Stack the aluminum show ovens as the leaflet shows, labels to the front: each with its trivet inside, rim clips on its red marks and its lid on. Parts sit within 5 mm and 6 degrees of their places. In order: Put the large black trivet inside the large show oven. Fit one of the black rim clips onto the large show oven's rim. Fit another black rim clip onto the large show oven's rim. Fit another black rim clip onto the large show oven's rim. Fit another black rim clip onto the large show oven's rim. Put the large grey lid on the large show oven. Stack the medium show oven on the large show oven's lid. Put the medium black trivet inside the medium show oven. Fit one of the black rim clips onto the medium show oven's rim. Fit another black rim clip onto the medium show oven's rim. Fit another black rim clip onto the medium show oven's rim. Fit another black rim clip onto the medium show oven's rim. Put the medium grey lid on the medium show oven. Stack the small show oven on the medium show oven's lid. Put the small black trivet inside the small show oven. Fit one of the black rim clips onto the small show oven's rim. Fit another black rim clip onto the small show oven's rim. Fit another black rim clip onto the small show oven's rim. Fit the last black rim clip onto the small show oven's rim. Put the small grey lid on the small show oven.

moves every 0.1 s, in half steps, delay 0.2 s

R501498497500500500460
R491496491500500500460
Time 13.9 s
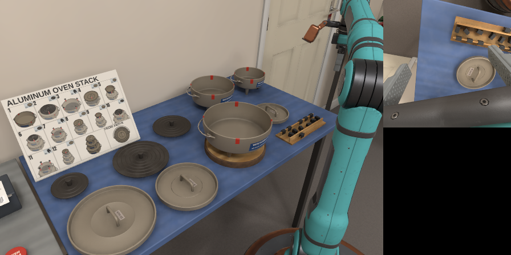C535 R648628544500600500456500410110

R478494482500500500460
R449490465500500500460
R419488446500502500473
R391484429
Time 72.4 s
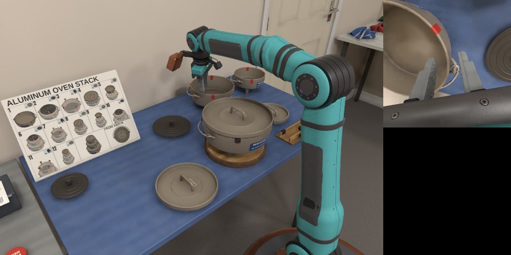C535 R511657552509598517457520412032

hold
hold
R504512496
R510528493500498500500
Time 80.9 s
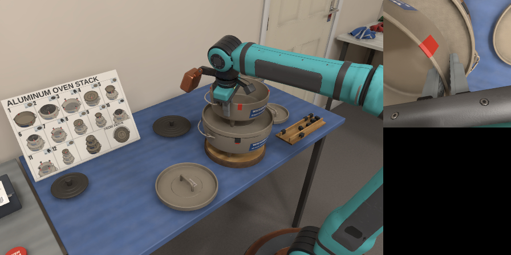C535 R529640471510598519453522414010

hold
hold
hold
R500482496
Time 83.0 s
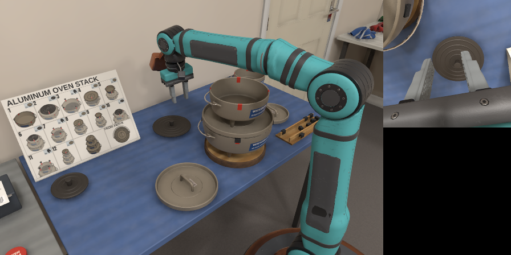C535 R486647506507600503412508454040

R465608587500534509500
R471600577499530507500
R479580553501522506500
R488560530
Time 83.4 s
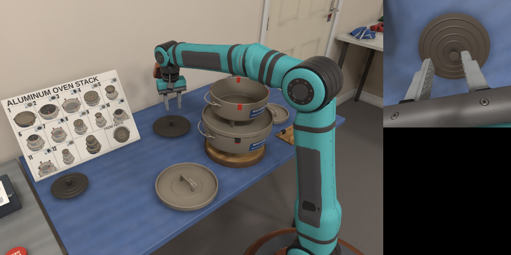C535 R478666522503600500403503475040

R496532511
hold
R501502497
R501498497500500500500
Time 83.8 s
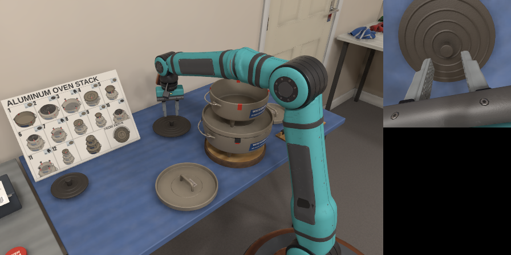C535 R475678530500600500401500484040

hold
hold
R501512493
R502526490
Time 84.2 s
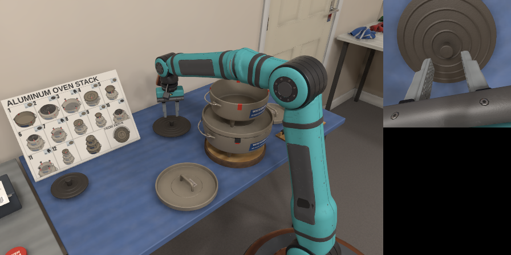C535 R475679530500600500401500484040

R502540490
R499542494
R500536496
R501530497
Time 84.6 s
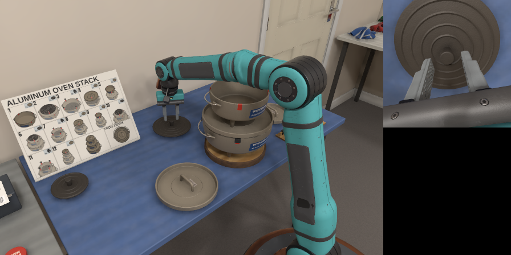C535 R476684529500600500401500484040

R501518497
R501512497
hold
hold
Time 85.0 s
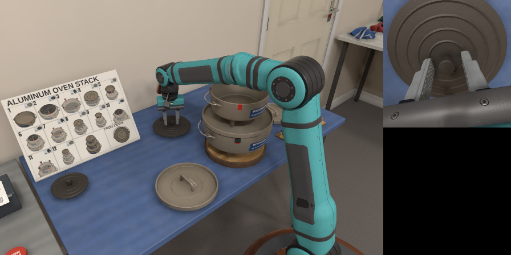C535 R476689529500600500401500484040

hold
R502498499500500500460
hold
hold
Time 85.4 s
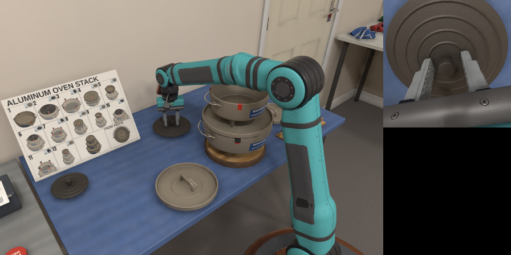C535 R475689529500600500401500484040

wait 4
R501480497
R501460497
R506424495
R513396489
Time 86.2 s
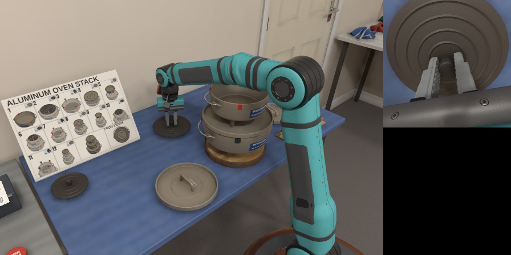C535 R476689529500600500401500484021

R520368486
R527354482
R530348480
R536348478
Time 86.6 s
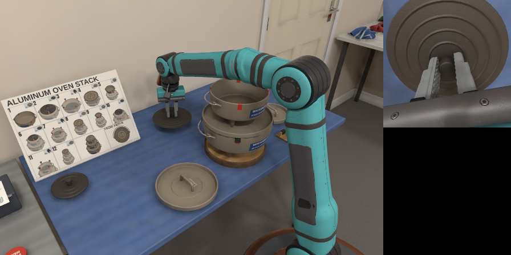C535 R477675528500600500401500484021

R539350476
R545350473
R550352470
R557356467
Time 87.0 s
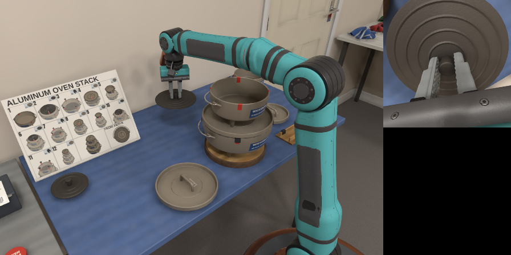C535 R483650525500600500401500484021

R567362460
R576374455
R592394443
R608420435
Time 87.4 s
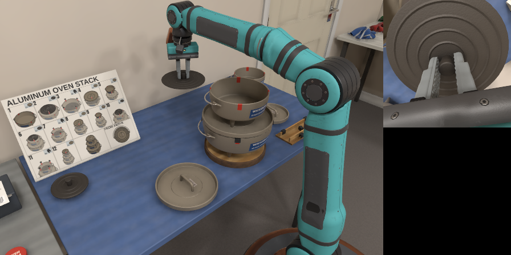C535 R492627520500600500401500484021

R622452427
R631478423
R633500422
R633510422
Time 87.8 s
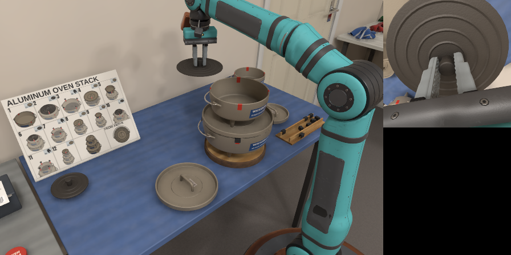C535 R508612510500600500401500484021

R624520427
R610526434
R579534452
R548536471
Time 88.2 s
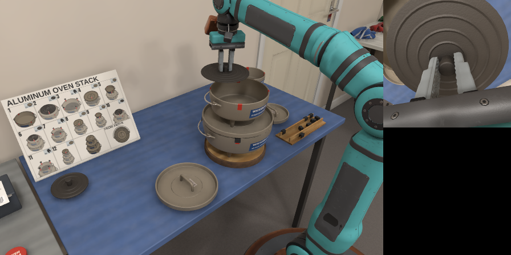C535 R531613498500600500401500484021

R521526487
hold
hold
hold
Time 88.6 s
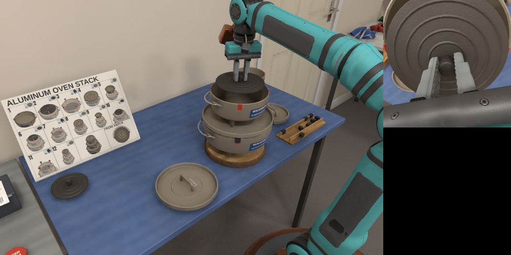C535 R541619492500600500401500484021

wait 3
R501496497
hold
hold
R501514497
R499532498
R499558498
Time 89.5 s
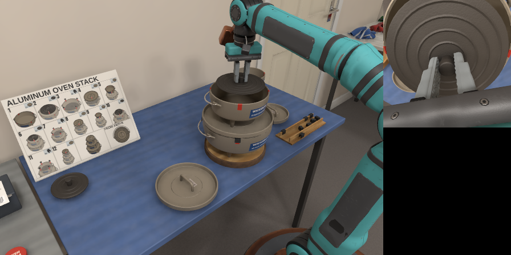C535 R541620492500600500401500484021

R499572498
R501576497
R502572499
R502558499
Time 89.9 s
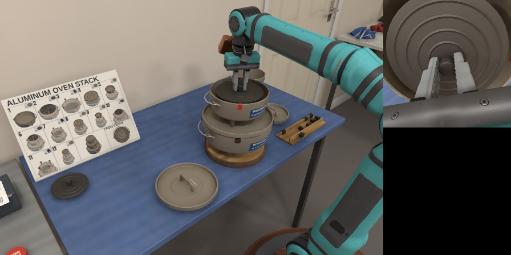C535 R541629492500600500401500484021

R502542499
R501526497
R501516497
hold
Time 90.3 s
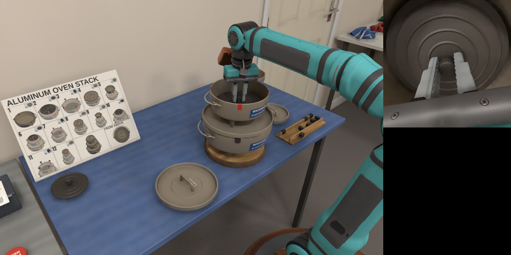C535 R541640492500600500401500484021

R502502499500500500513
hold
hold
hold
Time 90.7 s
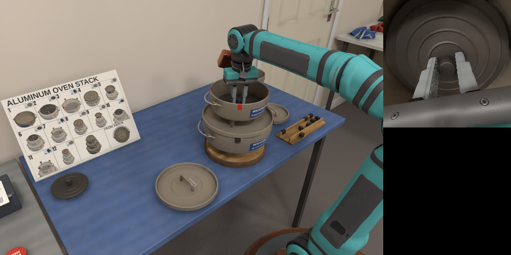C535 R541641492500600500401500484033

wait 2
R501480497
R504460498
R514426502
R532406511
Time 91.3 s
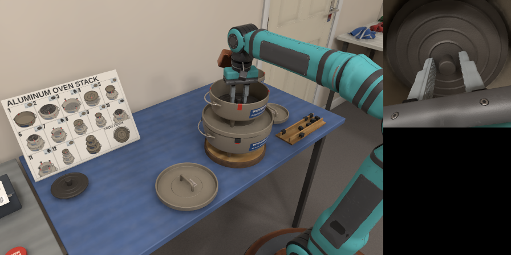C535 R541640492500600500401500484034

R573412526501498502500
R612436540500496500486
R644464551500494500500
R655478554
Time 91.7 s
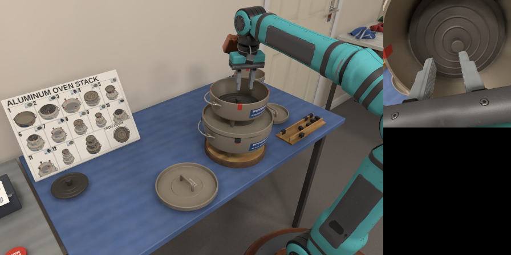C535 R547626494500600500401500484032

R658490557502494499500
R657502555501494497500
R652528554501494497500
R643558549501494497500
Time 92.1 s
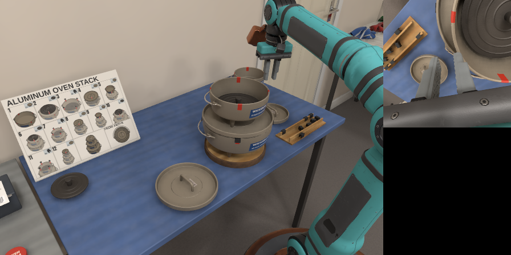C535 R572623504499600500402499481020

R625590545501494497500
R611614538501494497500
R592632532501494497500
R581644527501494497500
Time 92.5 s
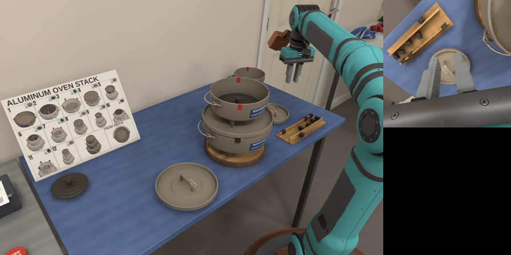C535 R595633513499600500403499477020

R570650523501494497500
R562652521502494499500
R553648516502494499500
R542638512
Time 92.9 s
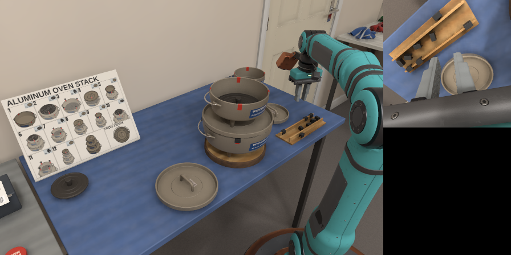C535 R608656518500600500403500474020

R530610505501496497500
R517580503
R508544498
R504518498
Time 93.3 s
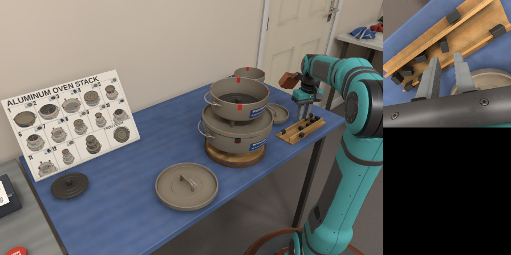C535 R614677520500600500404500472020

hold
hold
R500512500501500502500
R500524500
R502532499
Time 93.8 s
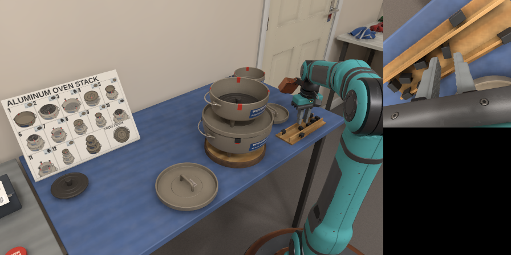C535 R615682520500600500404500471020

R502528499
R501522497
R501514497
R501506497
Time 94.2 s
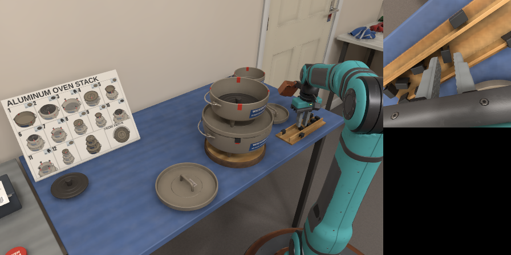C535 R615687521500600500404500471020

hold
hold
R501498497500500500480
hold
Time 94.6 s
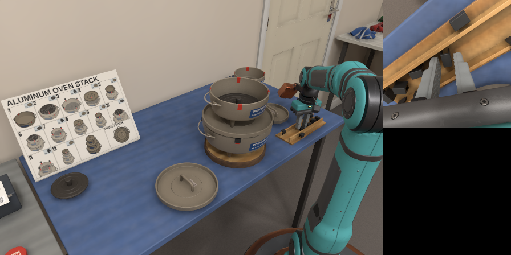C535 R615689521500600500404500471020

hold
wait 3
R499480498
R499456498
R489418496500502500500
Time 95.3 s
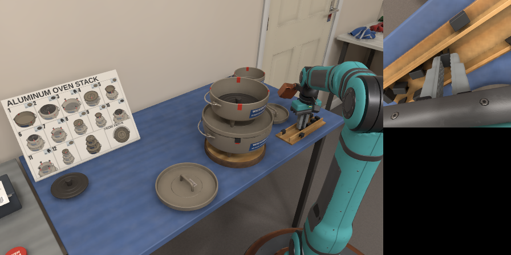C535 R615689521500600500404500471012

R479388493500506500500
R461362488500510500500
R450348485500512500500
R438344484500512500500
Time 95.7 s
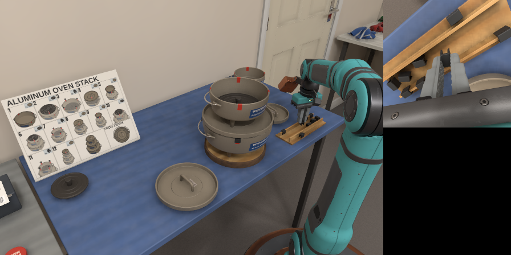C535 R614679521500600500404500472012

R432344480498514501500
R422348479498514501500
R414354476499516503500
R402362473501516502500
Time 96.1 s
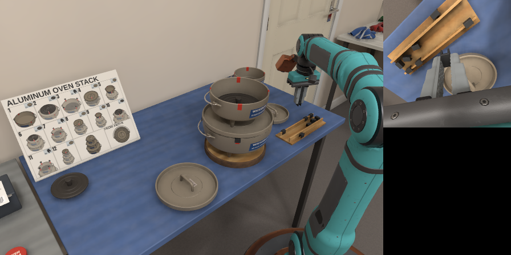C535 R604653518500600501402501479012

R391374470501516502500
R374392467500516500500
R361414464498516501500
R347444463498514501500
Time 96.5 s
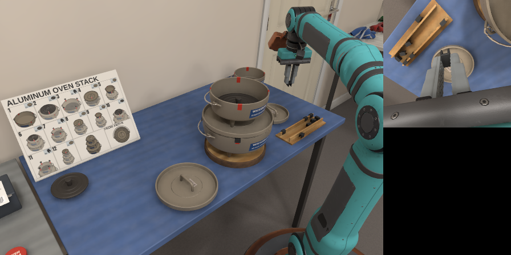C535 R589630514500600501401500488012

R340470462499514503500
R334488460499514503500
R334496458499514503500
R333498456499514503500
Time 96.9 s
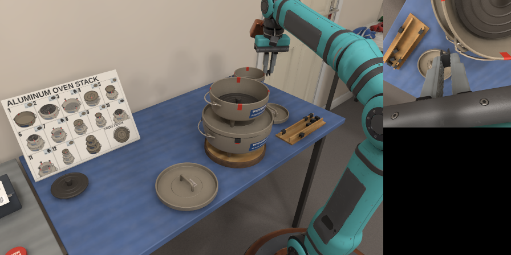C535 R565619508501600500400501497012

R335500457499514503500
R341500459499512503500
R354502463499512503500
R390512472
